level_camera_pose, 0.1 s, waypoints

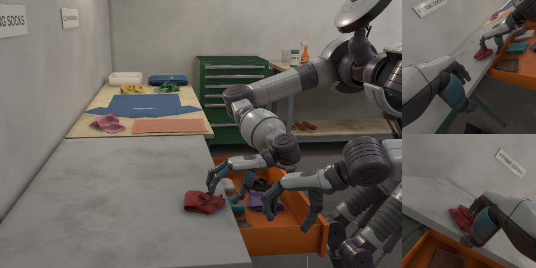R 81 557 1121, -48 87 -5, -87 -48 -11, 70, tips 21 13 153, 30 103 155, 5 103 154. L 227 492 852, -18 98 10, 87 20 -45, 64, tips 21 -16 153, 30 -100 155, 6 -100 155. Base. Camera 1394, 0 30 95, 100 -1 0
R520639530452587495413452489070t500500500i500500500m500500500 L557623463482598510587520455064t500500500i500500500m500500500 B500500500

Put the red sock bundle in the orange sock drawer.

R519639530454589494412454489074i500501500m500502500 L557623463482598509587520455064
